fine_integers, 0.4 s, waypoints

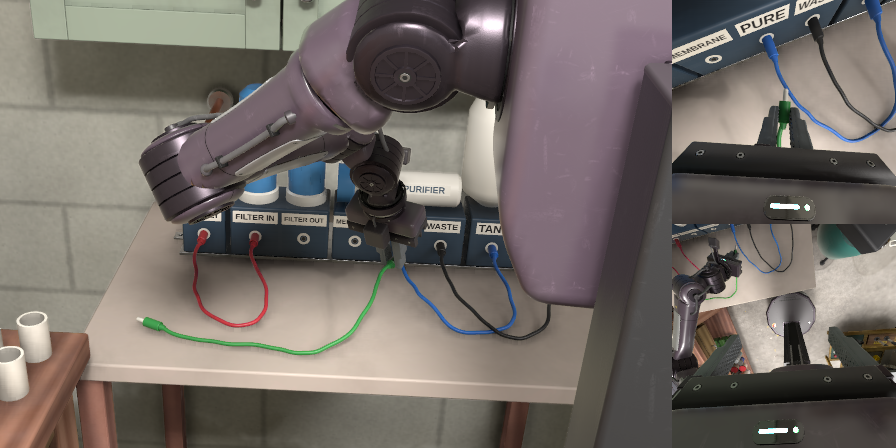R 373 44 588, 0 0 -100, 0 -100 0, 110. L 519 242 74, 40 -14 -91, -34 -94 0, 13. Base. Camera -613 203 686, 89 10 -44, 14 -99 4
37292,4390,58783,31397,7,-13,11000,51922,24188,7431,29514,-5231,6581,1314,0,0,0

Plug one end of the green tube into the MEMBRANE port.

37329,4403,58762,31393,5,-38,11000,56384,29530,6933,30617,-625,6760,8,2,1,0
